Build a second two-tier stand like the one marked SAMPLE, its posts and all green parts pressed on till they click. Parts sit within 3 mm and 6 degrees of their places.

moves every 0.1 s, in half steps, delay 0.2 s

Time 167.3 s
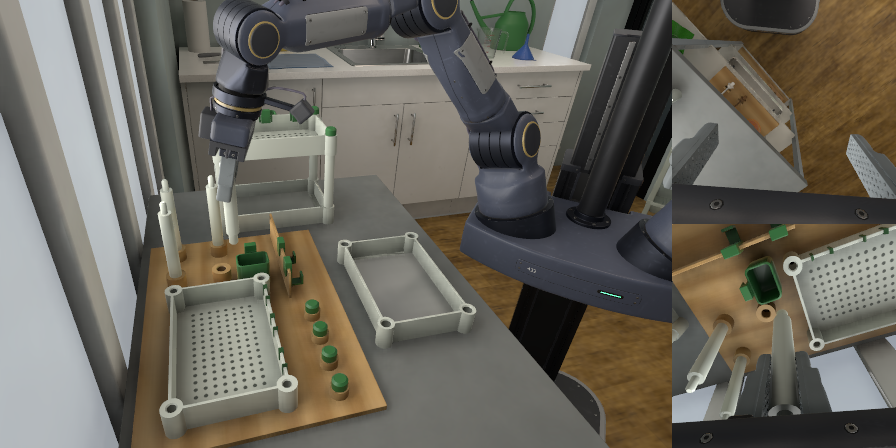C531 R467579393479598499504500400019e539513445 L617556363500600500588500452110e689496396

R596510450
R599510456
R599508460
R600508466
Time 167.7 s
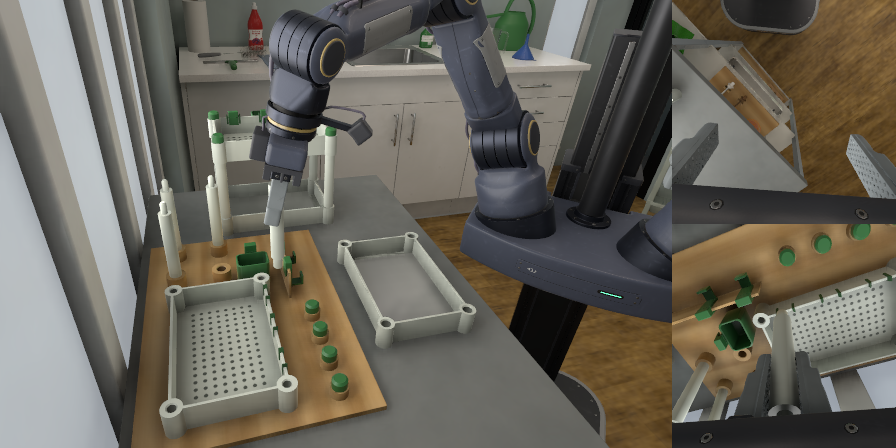C531 R487581382479598499504500400019e547508444 L617556363500600500588500452110e689496396

R600508471
R603510473
R601512477
R578520484
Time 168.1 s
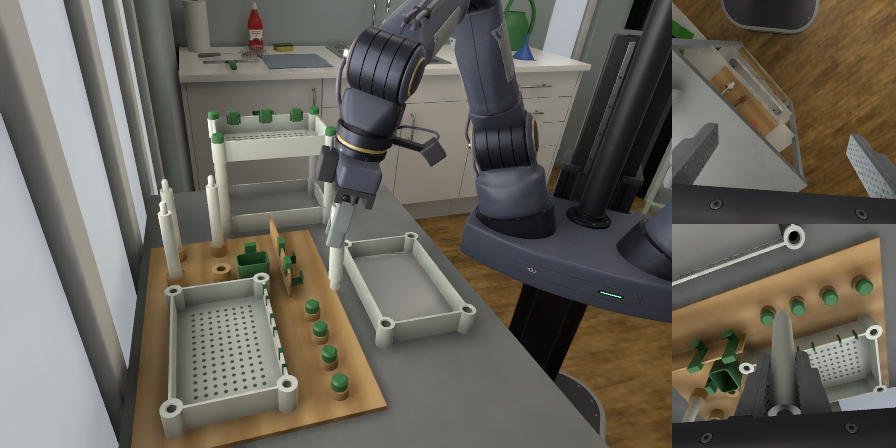C531 R509583374479598499504500400019e553505444 L617556363500600500588500452110e689496396

R544536493
R515538499
R503520501
hold
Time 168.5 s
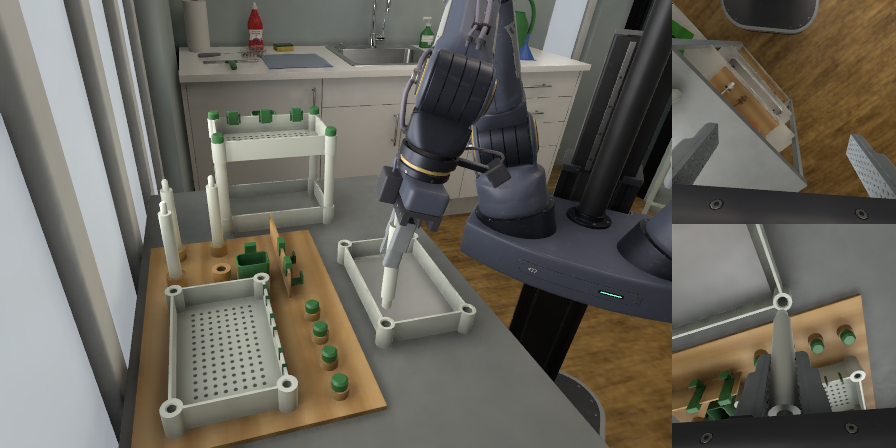C531 R523590371479598499504500400019e555504441 L618556363500600500588500452110e688496396

hold
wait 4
R499500503
hold
R501498502
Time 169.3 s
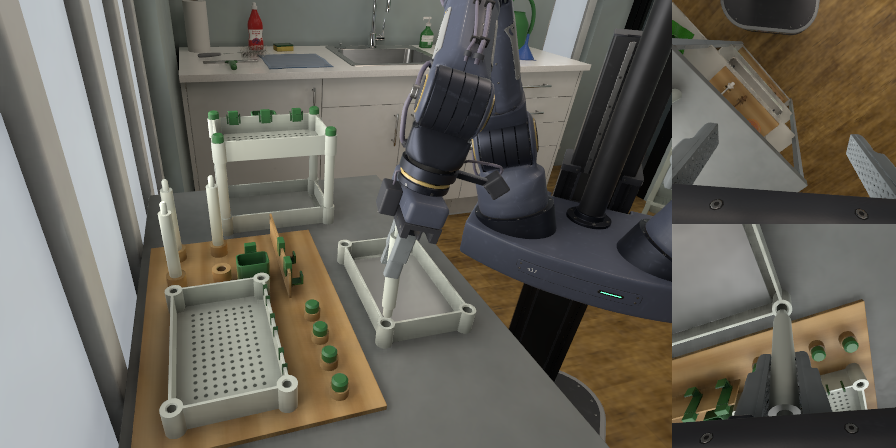C531 R523591371480598499504500400019e555504441 L617556363500600500588500452110e689496396

hold
R503500501
R503508501
R503518501
R501520502
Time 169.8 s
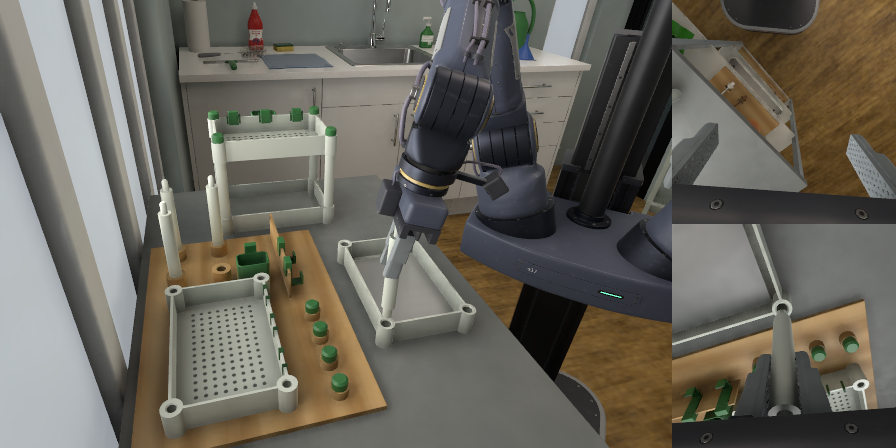C531 R523592371480598499504500400019e555504441 L617556363500600500588500452110e689496396

R501520502
R501522502
R501526502
R501524502
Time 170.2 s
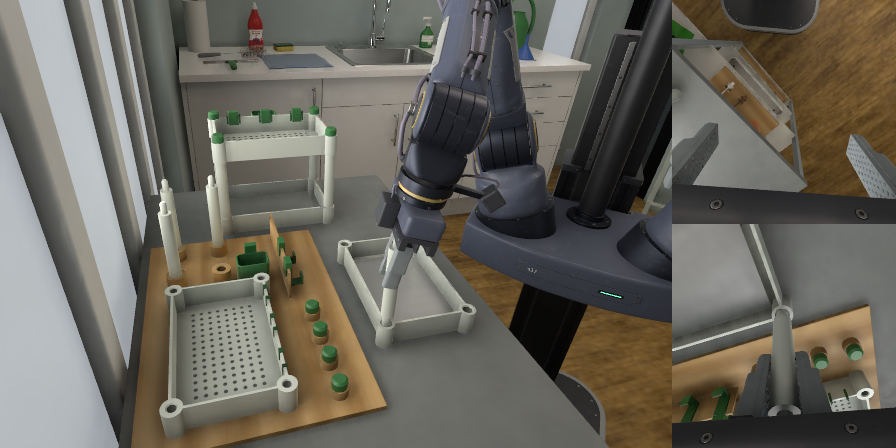C531 R523597371480598499504500400019e554505439 L617556363500600500588500452110e689496396

R503522501
R501526502
R501534502e488510490
R501534502
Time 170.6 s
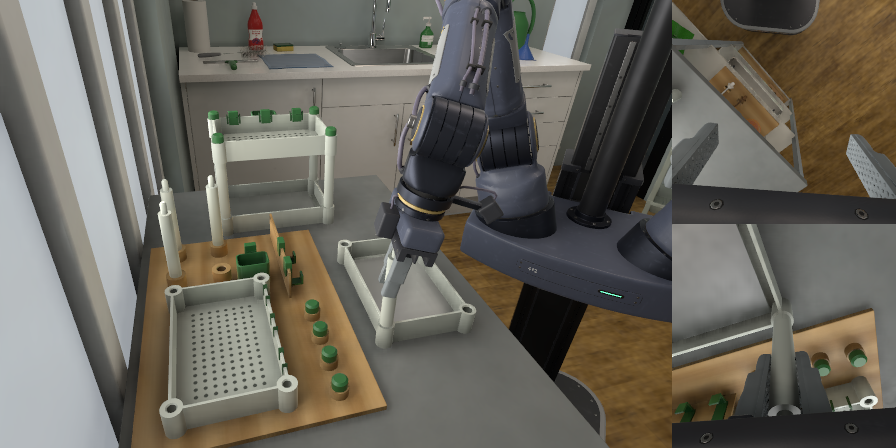C531 R523600371479598499504500400019e554506438 L618556363500600500588500452110e688496396

hold
hold
R501520502
R501506502
R501498502
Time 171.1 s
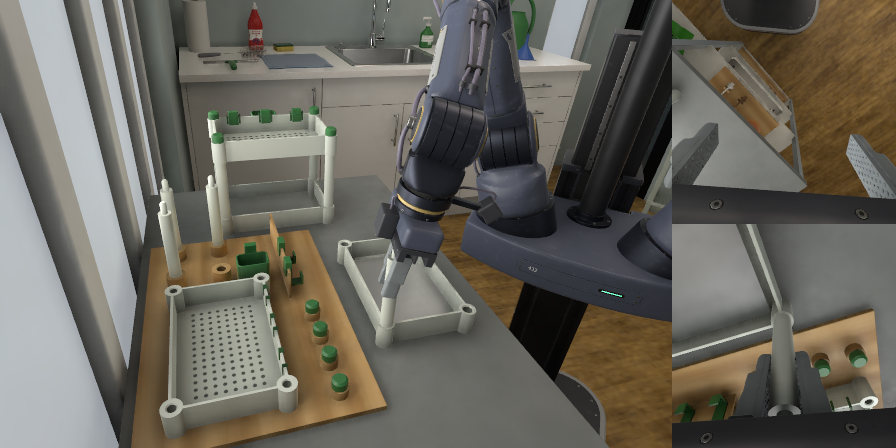C531 R523600371479598499504500400019e553506438 L618556363500600500588500452110e688496396

R501494502
hold
R503492501
hold
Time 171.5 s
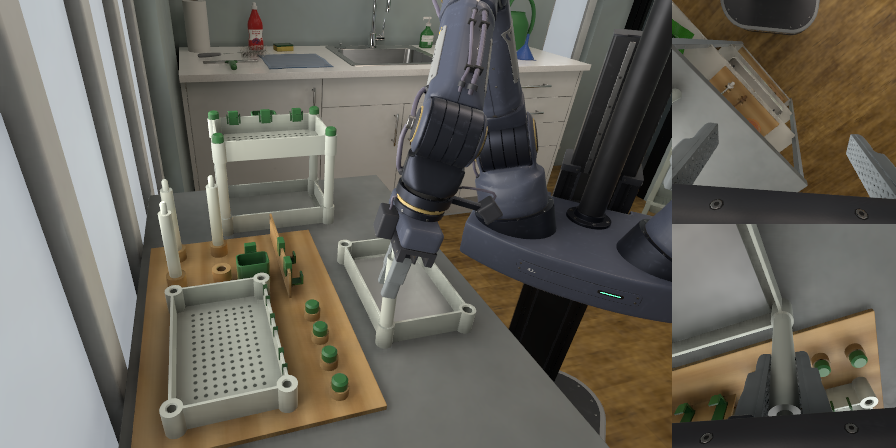C531 R523600371479598499504500400019e553506439 L617556363500600500588500452110e688496396

hold
R501494502500500500526
hold
hold
R503496501
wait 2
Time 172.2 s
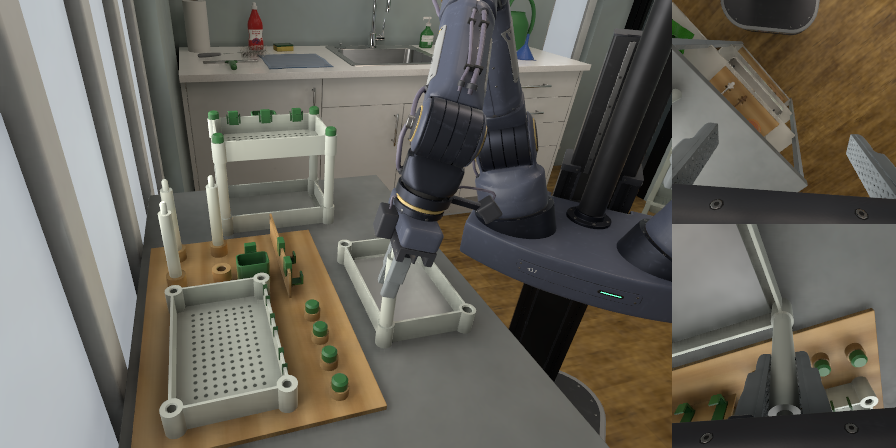C531 R523599371479598499504500400027e553506439 L617556363500600500588500452110e689496396

hold
hold
R501484502
R501458502
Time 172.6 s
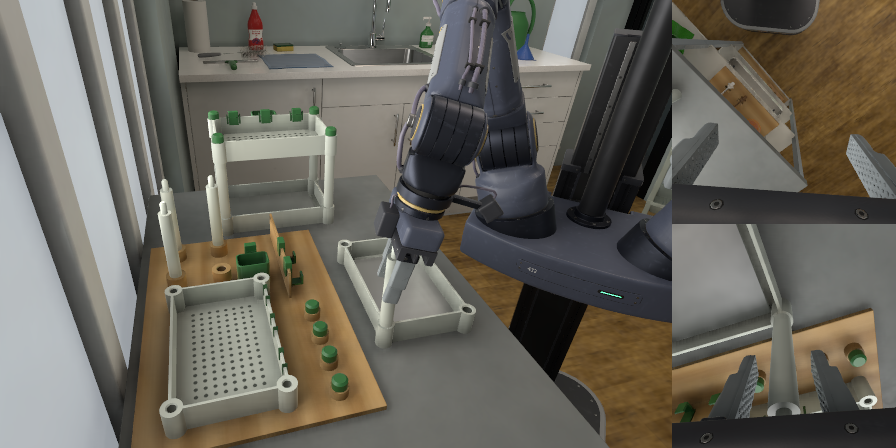C531 R523599371480598499504500400045e553506439 L617556363500600500588500452110e689496396

R503432501
R503418501
R491418509500504500500
R472432524500510500500
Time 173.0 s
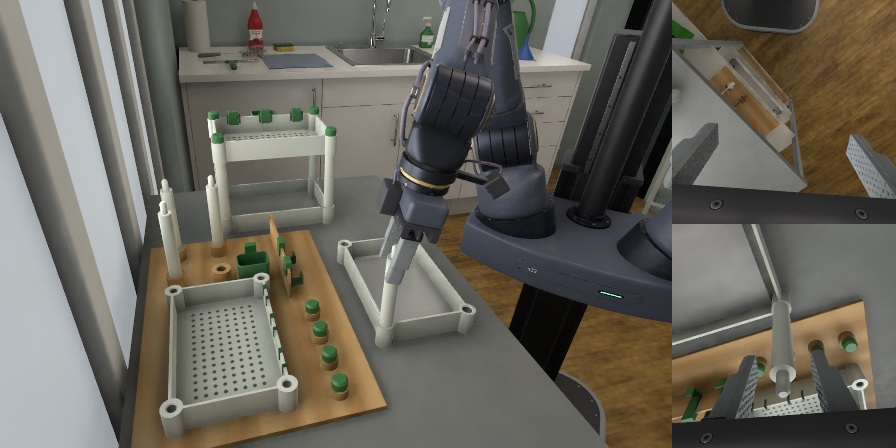C531 R523586371480598499504500400045e555504443 L618556363500600500588500452110e689496396

R449452540500516500500
R428476556500524500500
R416494564500528500500
R412498566500530500500
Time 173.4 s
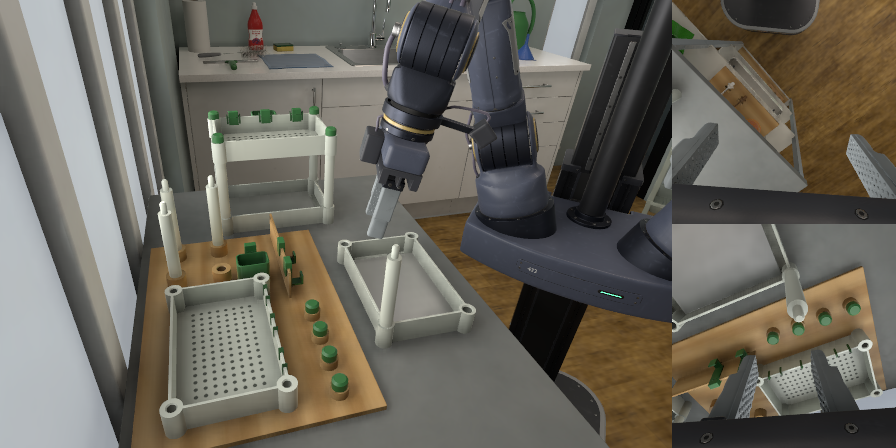C531 R512576379480598501492500400045e555502448 L618556363500600500588500452110e689496396

R415496567500530500500
R415494567501530502500
R416496564501528502500
R412496566500528500500
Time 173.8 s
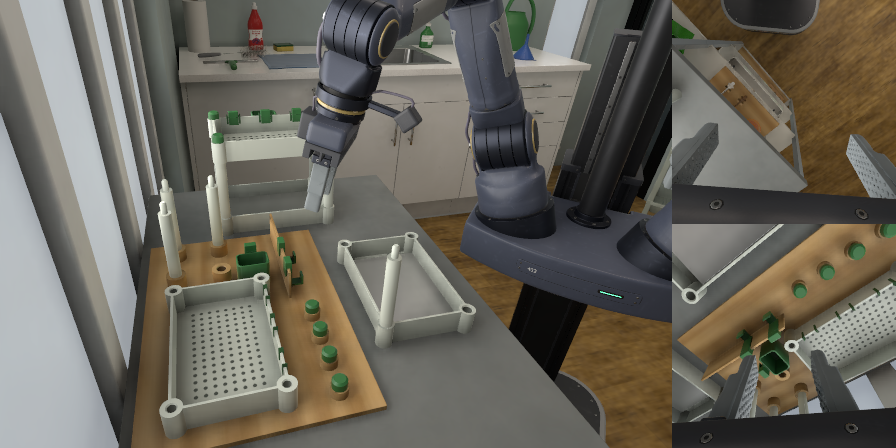C531 R493575393481598506470500405045e551504451 L617556363500600500588500452110e689496396

R416496564500528500500
R418496563501530502500
R418496563501528502500
R417496566500528500500
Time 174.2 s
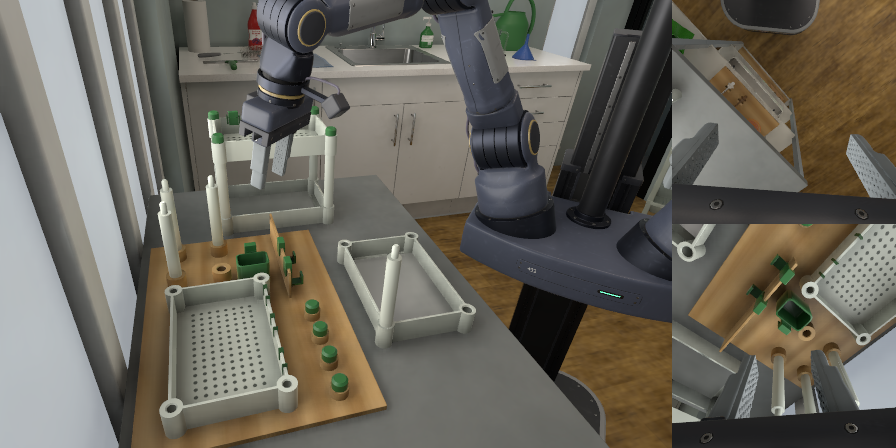C531 R473574407483598510450500414045e545508449 L617556363500600500588500452110e689496396

R418498563500528500500
R416498564501530502500
R434512550501524502500
R466532529501512502500
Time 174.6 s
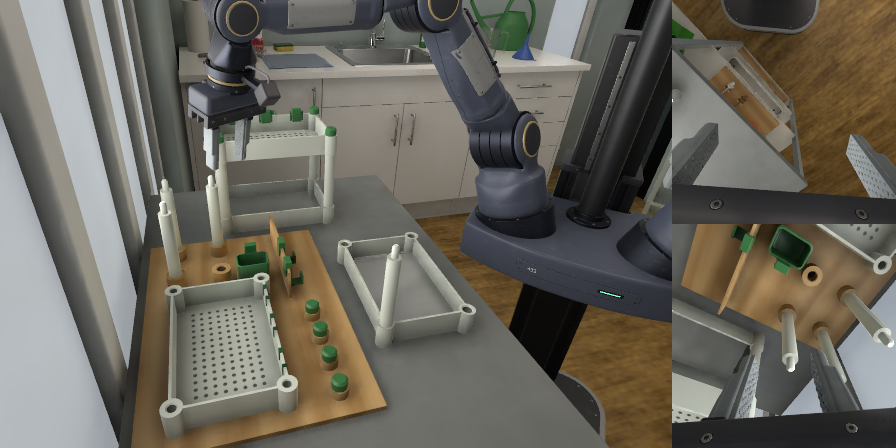C531 R454574421486598514432500427045e534517445 L617556363500600500588500452110e689496396

R489534513501504502500
hold
hold
R502496499498500501500
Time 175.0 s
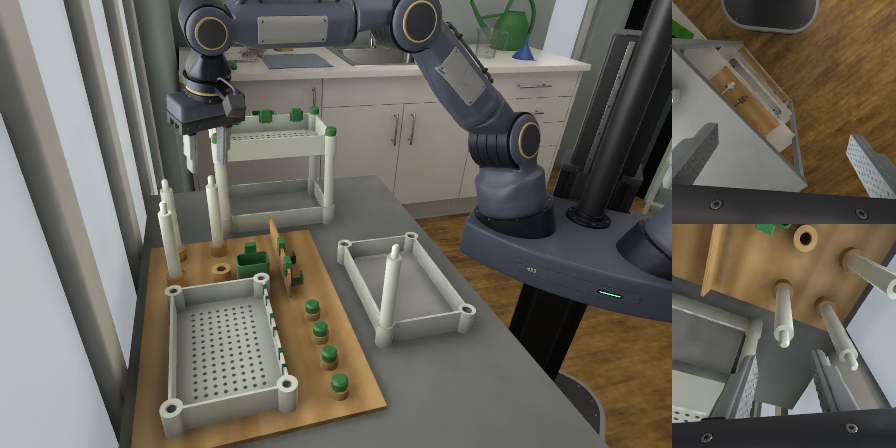C531 R449580425486598515428501431045e530521445 L617556363500600500588500452110e689496396

hold
R503498501
R504508500
R504528498
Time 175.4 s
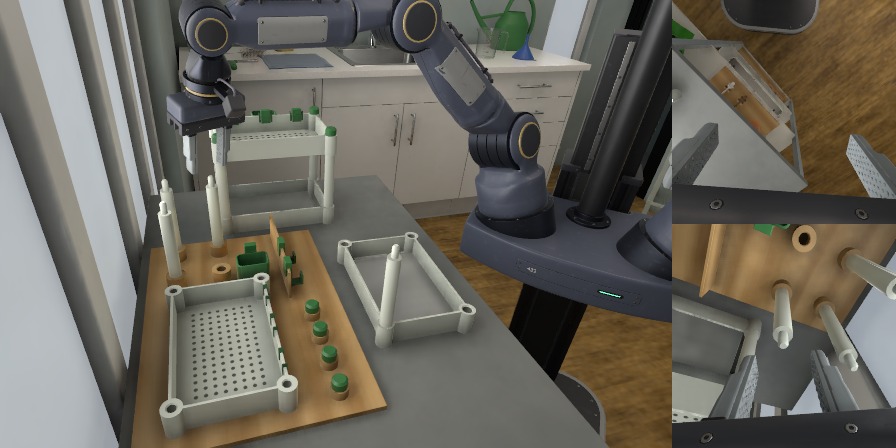C531 R449580424486598515428500431045e530521445 L617556363500600500588500452110e689496396

R504548498
R502560499
R503564501e490510503
R503560501
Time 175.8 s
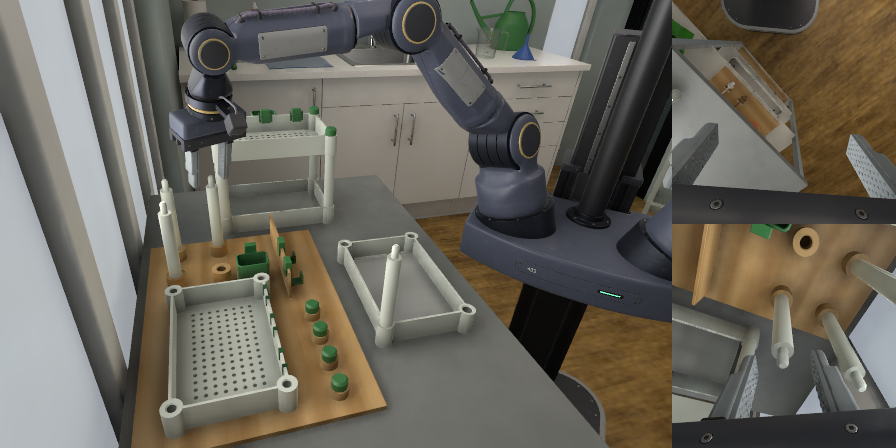C531 R449590424486598515428500431045e530522445 L617556363500600500588500452110e689496396

R503546501
R504532500
R504518500
hold
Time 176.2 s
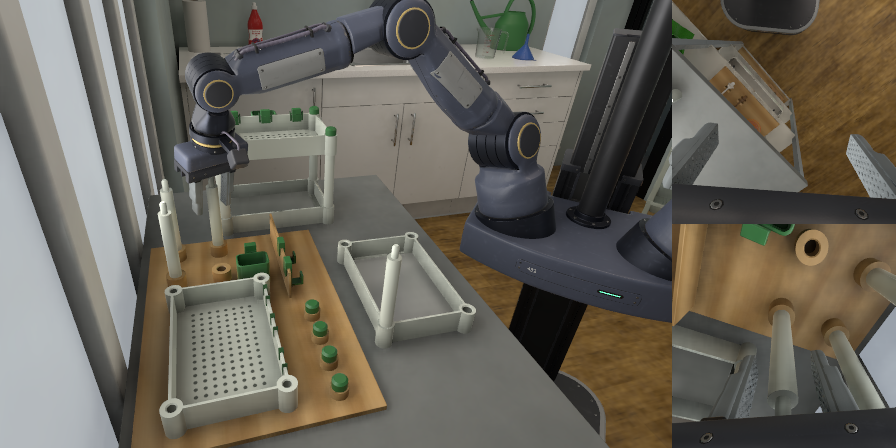C531 R449601424486598515428500431045e528524445 L617556363500600500588500452110e689496396

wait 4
R503496501
hold
hold
hold
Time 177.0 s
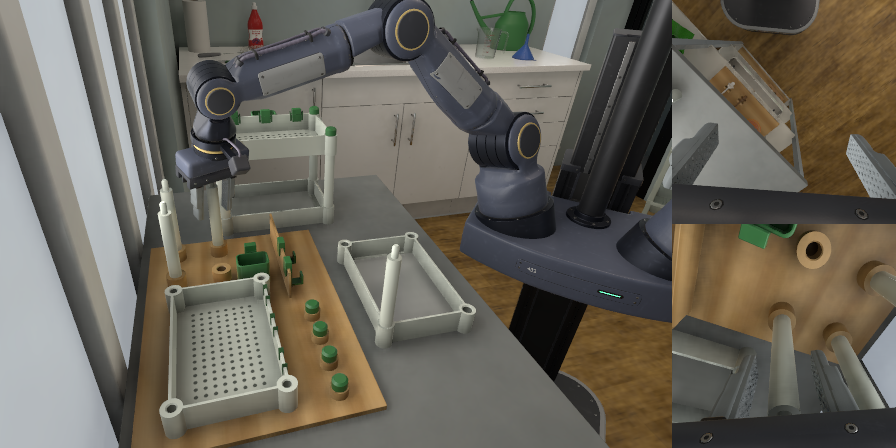C531 R449602424486598515428500431045e528524445 L617556363500600500588500452110e689496396

R504498500500500500460
R504498500500500500460
R503496501501500502460
hold
R503498501500500500500
R503498501500500500471
hold
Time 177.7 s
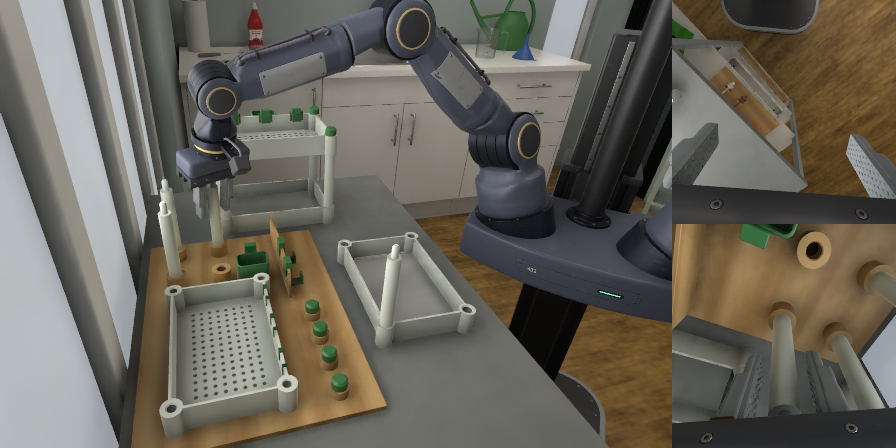C531 R450602424485598515428500431022e528524445 L617556363500600500588500452110e689496396

hold
R503488501
R503468501
R507446501
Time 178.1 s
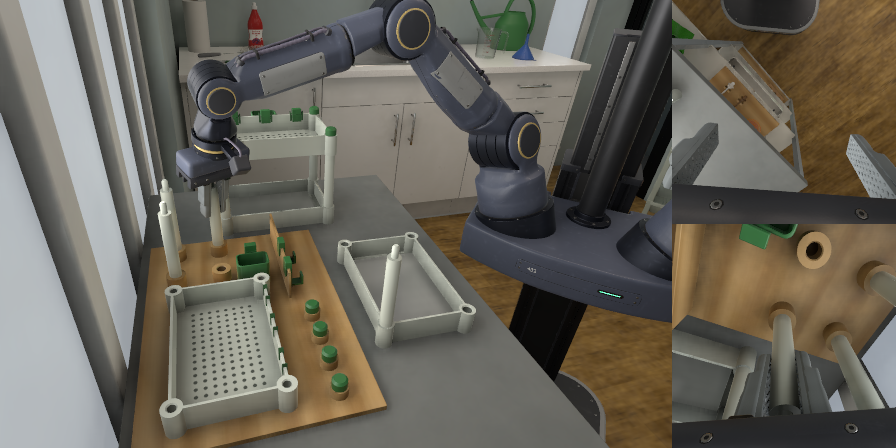C531 R450601424485598515428500431019e528524445 L617556363500600500588500452110e689496396

R513430500500498500500
R534430500500490500500
R568442501500480500500
R593464501500474500500
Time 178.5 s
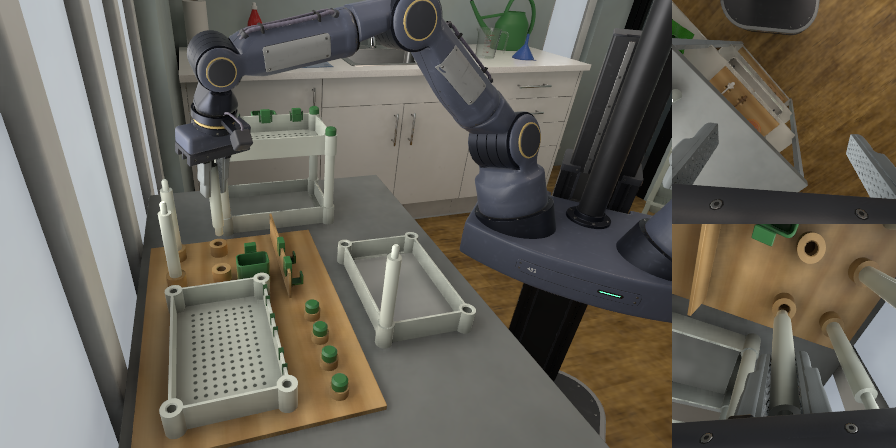C531 R453588424485598515430500429019e533518447 L617556363500600500588500452110e689496396

R602486501499470498500
R606498499499470498500
R606500499502470499500
R607500498502468499500
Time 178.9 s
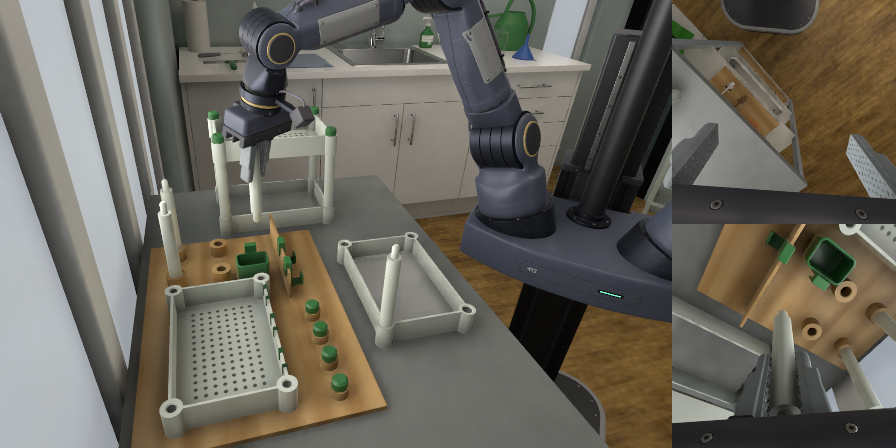C531 R474584424482598511447499415019e548504458 L617556363500600500588500452110e688496396

R608502500499468498500
R608502500499470498500
R607504498501470497500
R585516499501476497500
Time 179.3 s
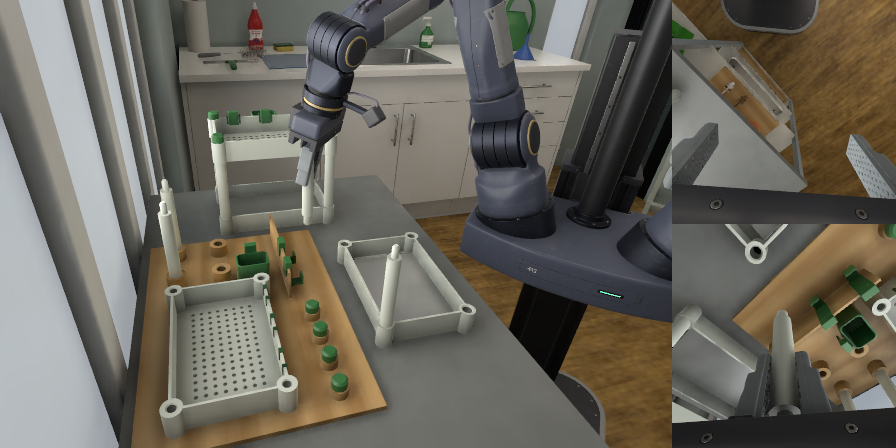C531 R497584424480598506469500405019e560499472 L617556363500600500588500452110e688496396

R546534501500488500500
R519536501500496500500
R505518502
hold
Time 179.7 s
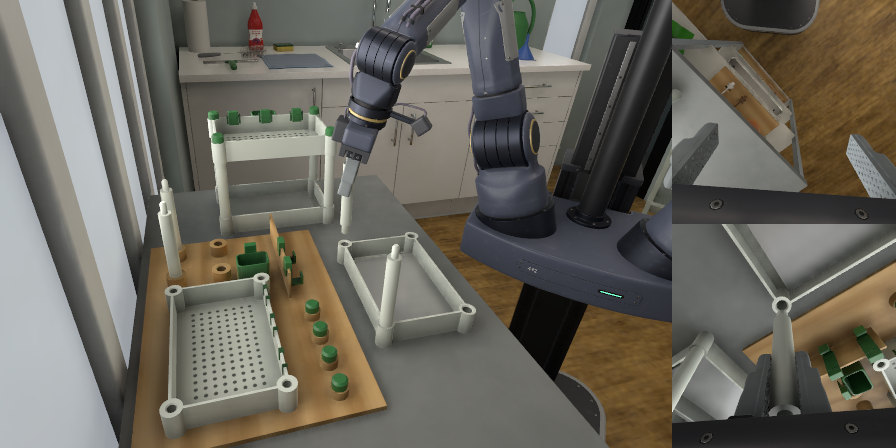C531 R509590423480598504480500402019e563498477 L617556363500600500588500452110e688496396

hold
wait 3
R499500503
hold
hold
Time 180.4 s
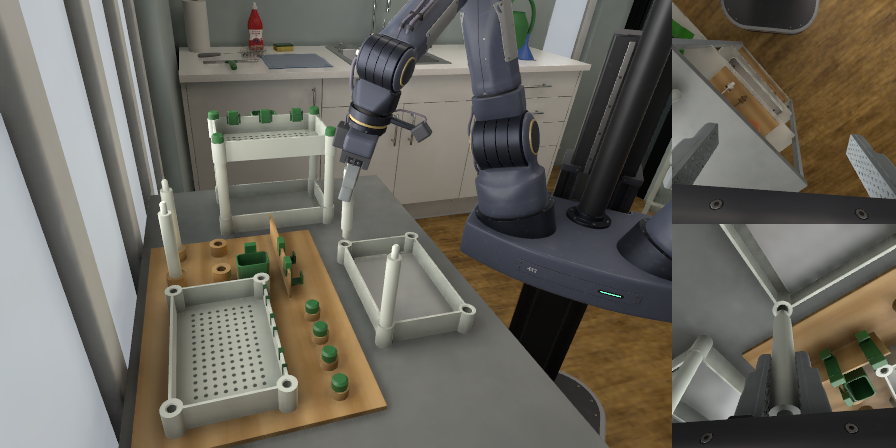C531 R509591423480598504480500402019e563498477 L617556363500600500588500452110e688496396

R503498501
hold
R503504501
R503512501
R503518501
R503518501
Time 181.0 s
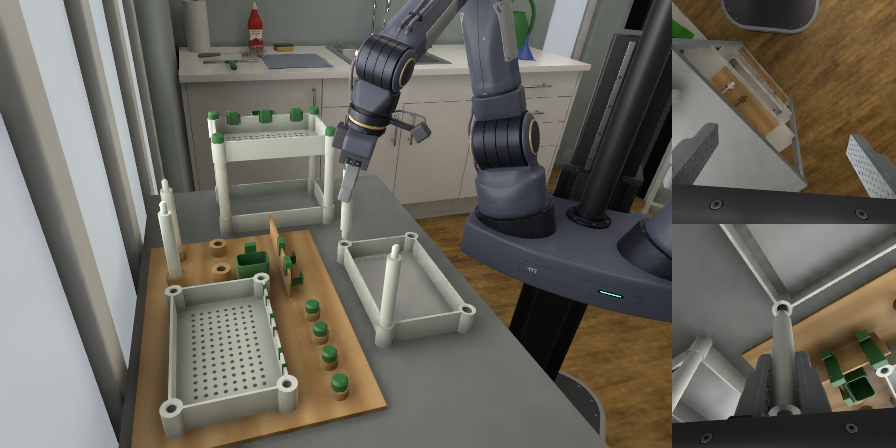C531 R509592423480598504480500402019e562498476 L617556363500600500588500452110e688496396

R501520502
R501524502
R503526501
R503522501
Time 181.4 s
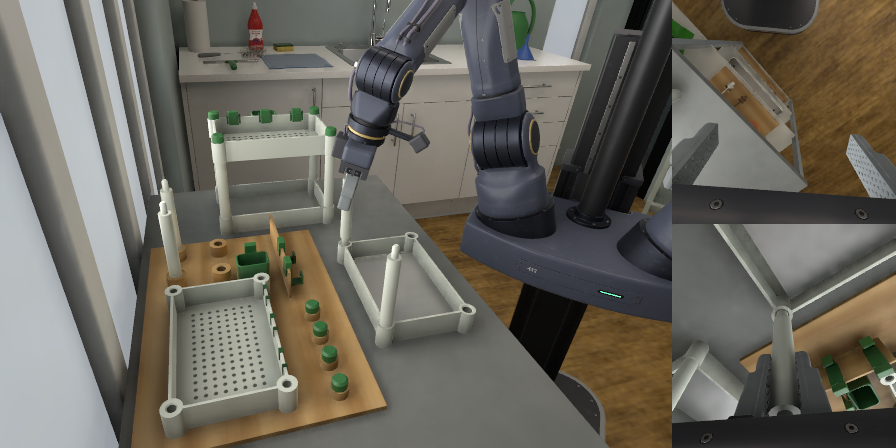C531 R509598423480598504480500402019e561498473 L617556363500600500588500452110e688496396

R503520501
R503528501
R501534502
R501534502499500498500
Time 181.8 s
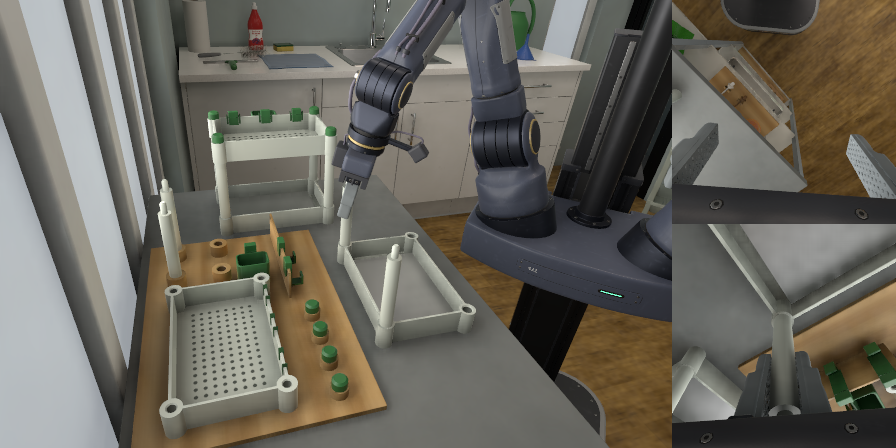C531 R509599423479598504480500402019e560498472 L618556363500600500588500452110e688496396

hold
hold
R501520502
R501506502
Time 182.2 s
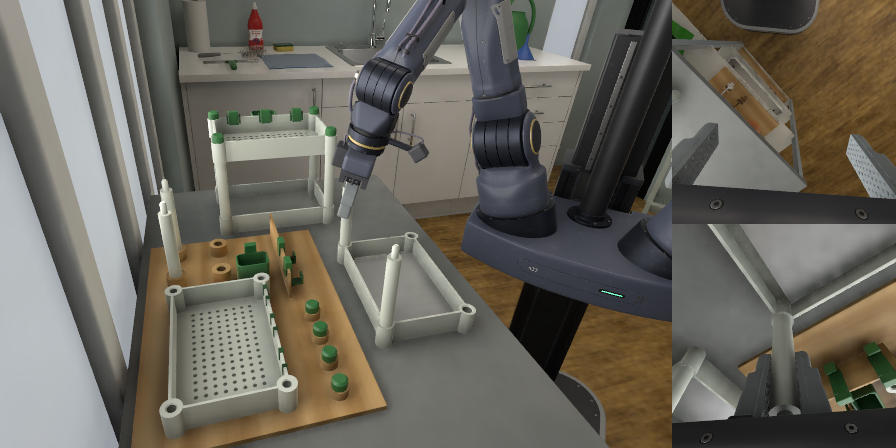C531 R509600423479598504480500402019e560499472 L618556363500600500588500452110e688496396

R503498501
R503494501
R503492501
hold
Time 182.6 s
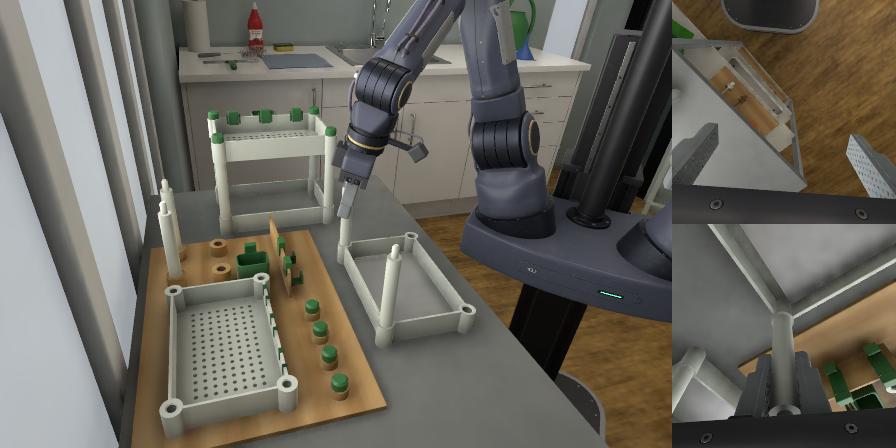C531 R509600423479598504480500402019e560499473 L617556363500600500588500452110e688496396

hold
R503494501499500498526
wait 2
R503498501
R501500502500500500500
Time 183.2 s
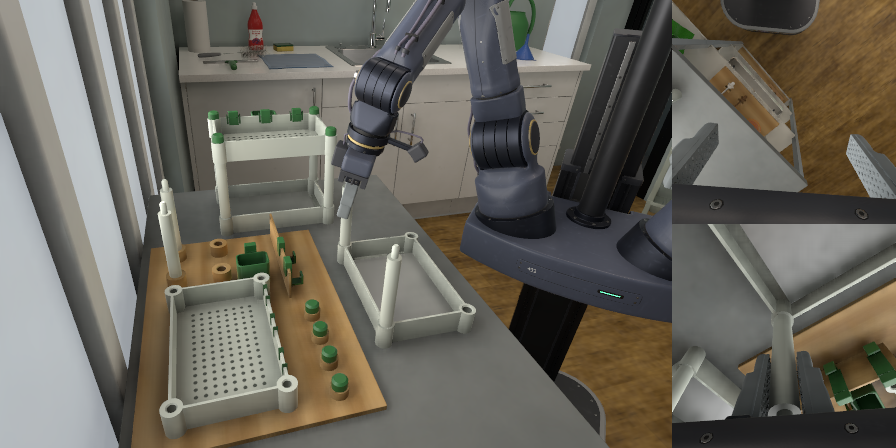C531 R509599423480598504480500402036e561498473 L617556363500600500588500452110e688496396

hold
R503486501
R503460501
R503436501
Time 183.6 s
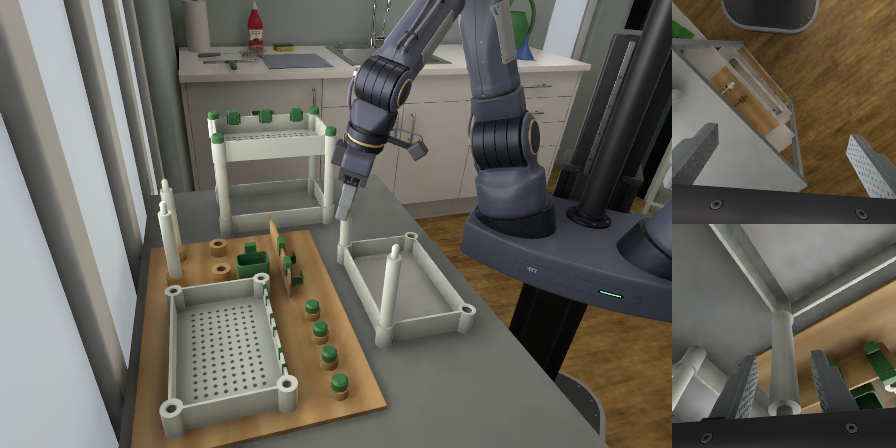C531 R509599423480598504480500402045e561498474 L617556363500600500588500452110e688496396

R503420501
R490420498500498500500
R470428491501496502500
R445448481500492504500
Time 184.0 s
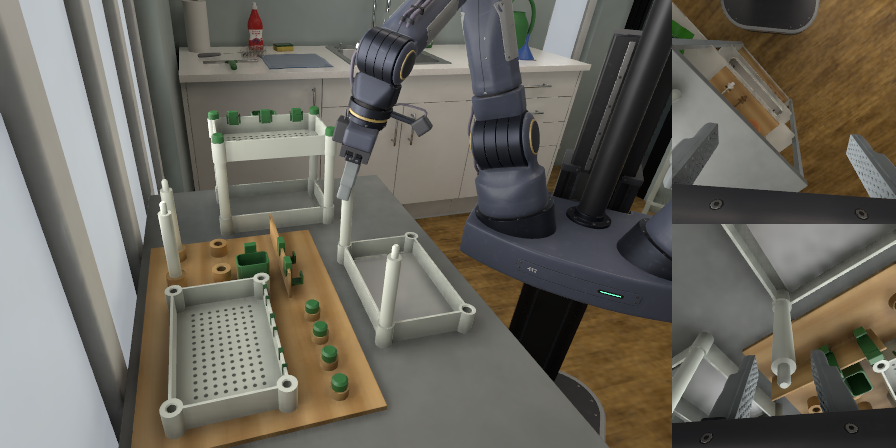C531 R508584423480598504480500402045e565498479 L617556363500600500588500452110e688496396

R418476473499488507500
R403494469500486509500
R400496468500486509500
R400496468501486511500
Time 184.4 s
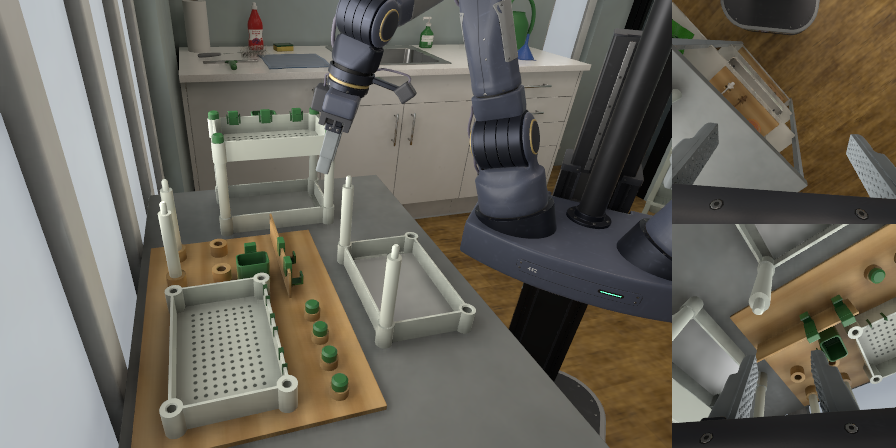C531 R494575418476597502487499401045e559499470 L617556363500600500588500452110e688496396

R400496468501486511500
R399496467500484509500
R399496467498484510500
R399496467498486510500
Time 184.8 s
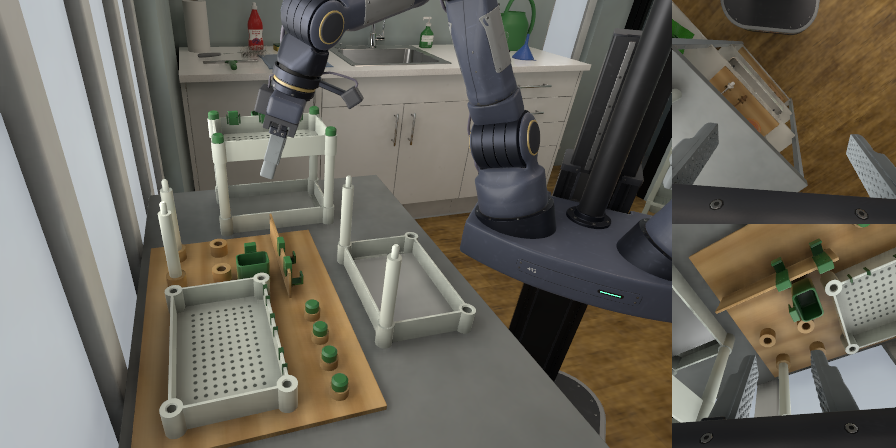C531 R472574411470595500498499400045e548504457 L617556363500600500588500452110e689496396

R399494467499486512500
R402498468501486511500
R402498468500486509500
R424512474499488507500
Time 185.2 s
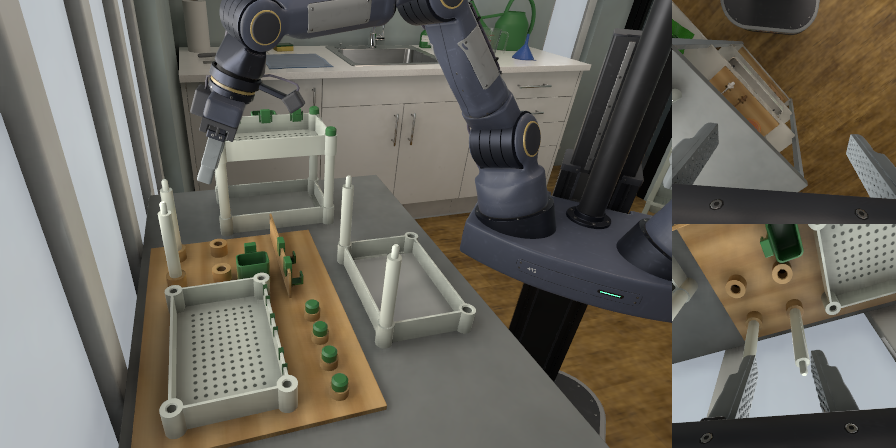C531 R449574403464593496510500400045e535516445 L617556363500600500588500452110e689496396

R459532485498494505500
R487532496
R499514498499500503500
R503500501
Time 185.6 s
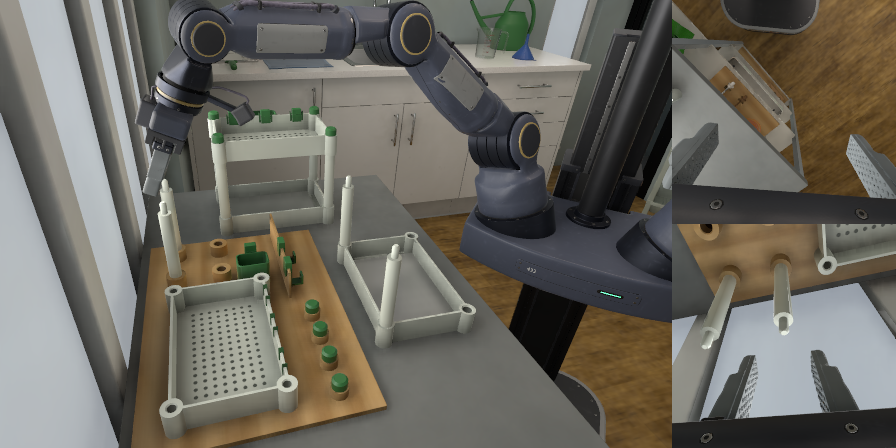C531 R435579398461592493516500401045e527527440 L617556363500600500588500452110e689496396

hold
hold
hold
hold
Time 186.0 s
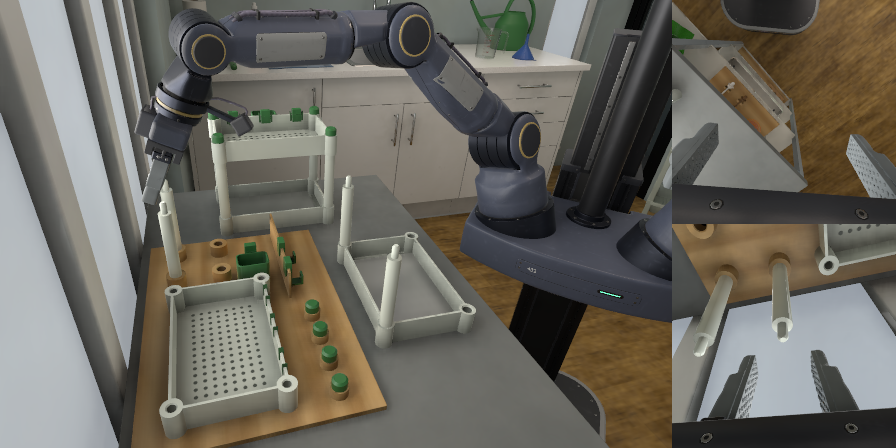C531 R435580398460591493516500401045e527527440 L617556363500600500588500452110e689496396

hold
R504496500
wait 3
R503518501
R503540501
R501556502
R501564502
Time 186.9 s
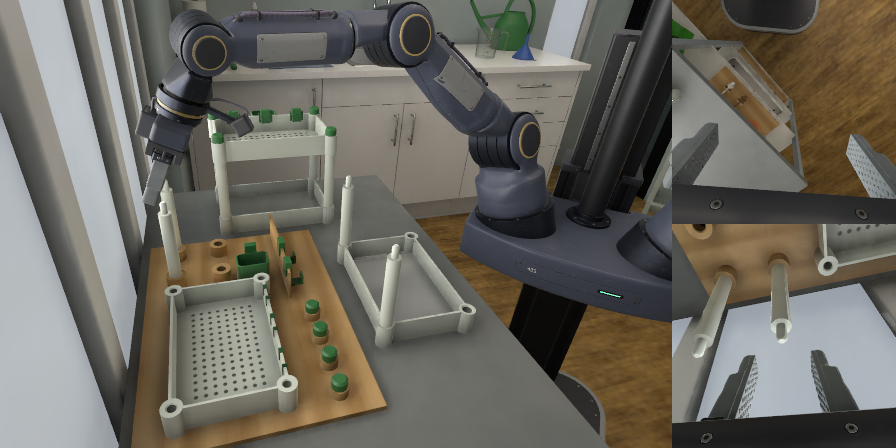C531 R435583398460591493516500401045e527527440 L617556363500600500588500452110e689496396

R501562502e489512506
R504554503
R503540501
R503528501
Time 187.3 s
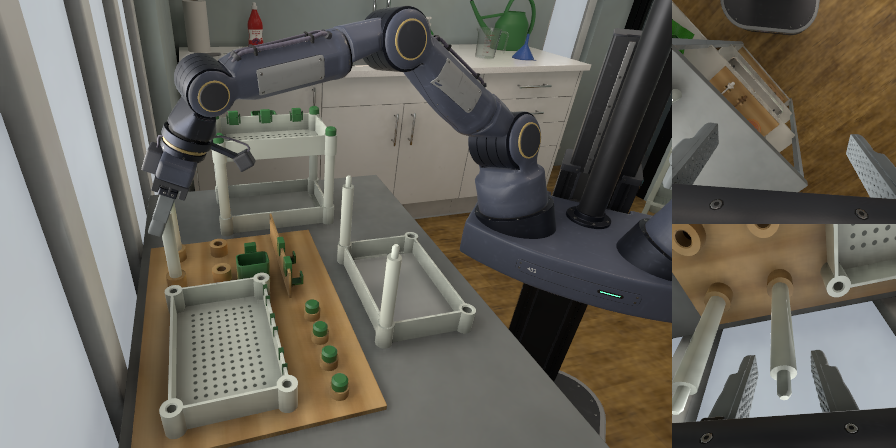C531 R435596398460591493516500401045e525529441 L617556363500600500588500452110e689496396

R503512501
hold
hold
hold
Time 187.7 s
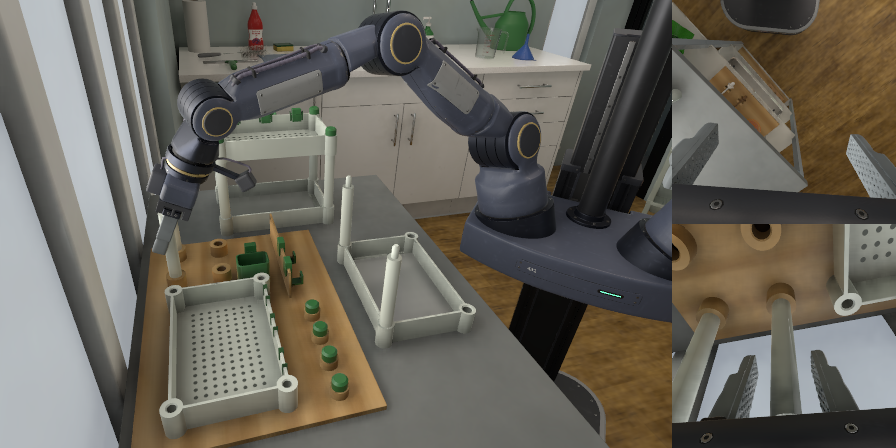C531 R435602398460591493516500401045e524530441 L617556363500600500588500452110e689496396

hold
R503496501500498500460
R503496501500498500460
R503498501500500500460
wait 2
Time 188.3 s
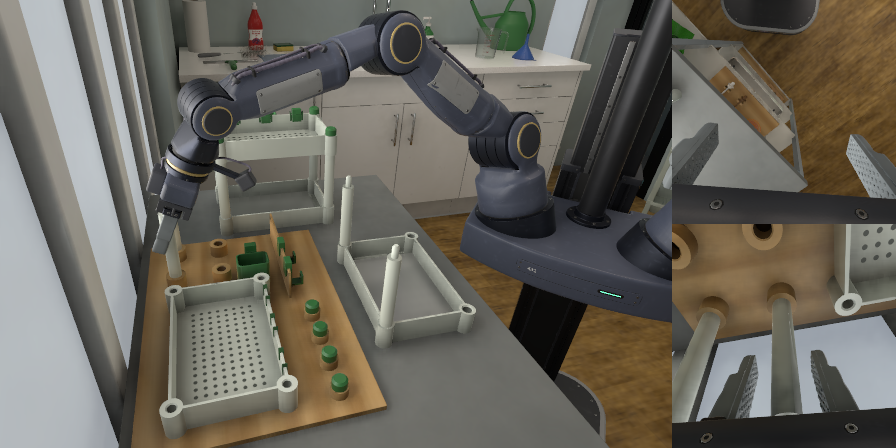C531 R435602398460592493517500401045e524530441 L617556363500600500588500452110e689496396

R503496501499500503468
hold
R503496501500500500500
R503488501
